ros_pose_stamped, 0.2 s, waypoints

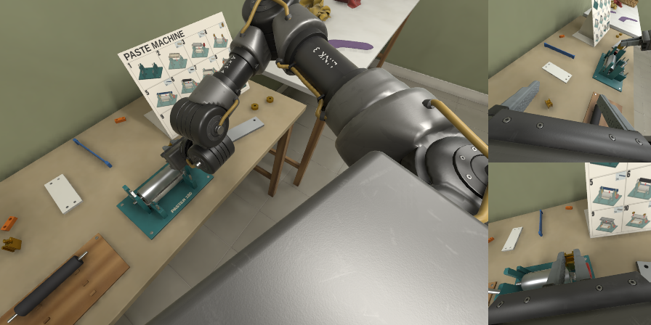R 542 -107 929, 81 23 -54, 28 -96 1, 17. L 529 348 990, 47 -67 -57, -82 -57 0, 110. Base. Camera 109 -43 1394, 47 -35 -81, -59 -80 0
right_pose: {position: {x: 0.5418, y: -0.1074, z: 0.9292}, orientation: {x: -0.869, y: -0.125, z: -0.474, w: 0.064}}
right_gripper: {position: 0.0168}
left_pose: {position: {x: 0.5285, y: 0.3484, z: 0.9896}, orientation: {x: 0.786, y: -0.409, z: 0.410, w: 0.215}}
left_gripper: {position: 0.1100}
base: {forward: 0.0000, left: 0.0000, turn_left: 0.000}

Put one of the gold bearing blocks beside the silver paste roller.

right_pose: {position: {x: 0.5415, y: -0.1079, z: 0.9240}, orientation: {x: -0.869, y: -0.125, z: -0.474, w: 0.064}}
right_gripper: {position: 0.0004}
base: {forward: -0.0002, left: 0.0000, turn_left: 0.000}
